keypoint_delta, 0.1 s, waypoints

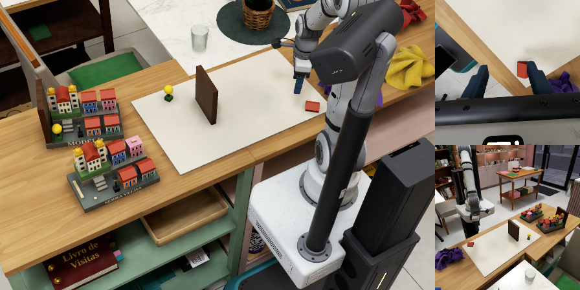R 313 1281 1348, -1 100 -1, 7 1 100, 58. Base. Camera 1437, 4 76 64, 100 -5 0

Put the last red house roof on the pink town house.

R541529520505500500499500500 B500500500
